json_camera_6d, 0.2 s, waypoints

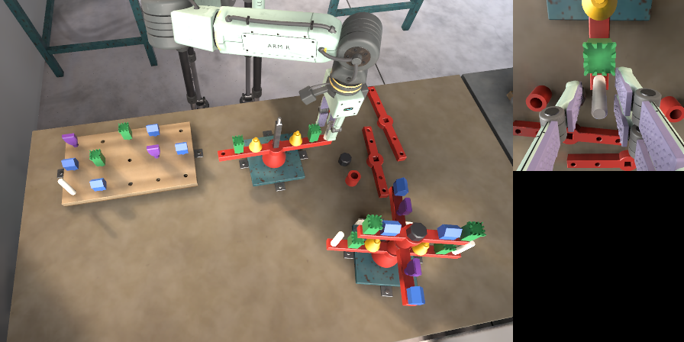R 166 -100 797, -2 46 89, -19 -87 45, 30. Camera 776, 2 -46 -89
{"arm": {"position": [0.166, -0.100, 0.797], "rotation": [-0.983, 0.157, -0.100, -0.185, -0.875, 0.448], "gripper": 0.030}}

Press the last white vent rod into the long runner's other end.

{"arm": {"position": [0.152, -0.124, 0.743], "rotation": [-0.982, 0.157, -0.101, -0.186, -0.874, 0.449], "gripper": 0.030}}
